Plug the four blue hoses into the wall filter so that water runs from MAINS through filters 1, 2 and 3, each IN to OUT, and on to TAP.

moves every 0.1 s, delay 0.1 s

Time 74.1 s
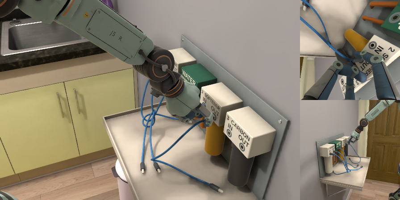C536 R531625406550584521577445532031t500529602i519510646m482510647e437522362

Ri493497501m507496500
Ri489494496m511494496
Ri488494495m512493495
Ri488493493m512493493
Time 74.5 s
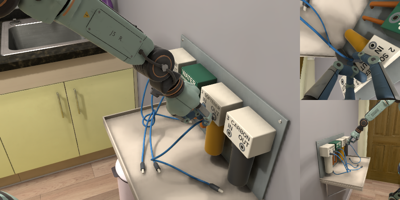C536 R531625406550584521578445532018t500529602i510506644m490506644e437522362

Ri490494495m511494494
Ri489495494m512494493
Ri488496494
Rt500499498i489497494m511496494
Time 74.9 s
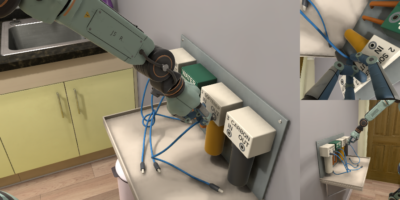C536 R532625407550584521577445532015t500528602i509503644m491503644e437522362

Rt500499497
hold
hold
hold
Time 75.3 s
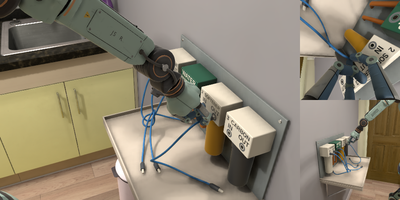C536 R532625407550584521577445532015t500528599i509503644m491503644e437522362

R503500500
R507500502
R509499503
R510499504t500501502i489501495m510500495
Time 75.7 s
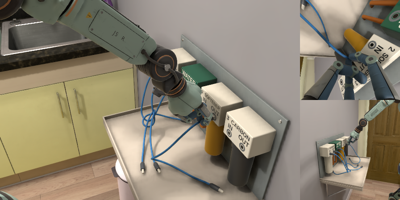C536 R533625407550584521578446532014t500528599i509499642m492499643e438522362

R511500504i490504497m509503497
R513500505t500500499i491506498
R514500505i492508499m508507499
R515500506i489507497m511506497
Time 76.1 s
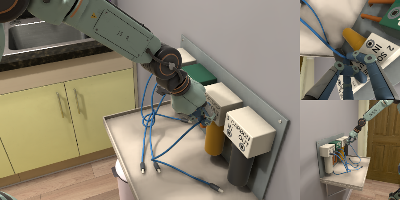C536 R535625408550584521578446532018t500528600i509493640m491493640e440523363

R514500505
hold
hold
hold
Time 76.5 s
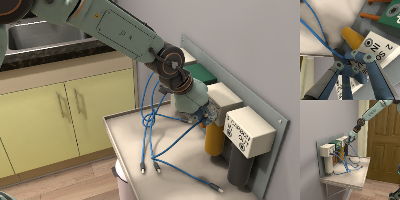C536 R537625408550584521578446532022t500528599i509489638m491489638e442524363

R513501506
R515501507
R515501507
R512502505
hold
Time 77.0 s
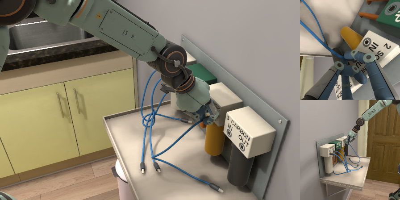C536 R538624409549585521578447532023t500528599i509487637m491487637e443525364

hold
R506503503
R502503501t500500501
R498503500
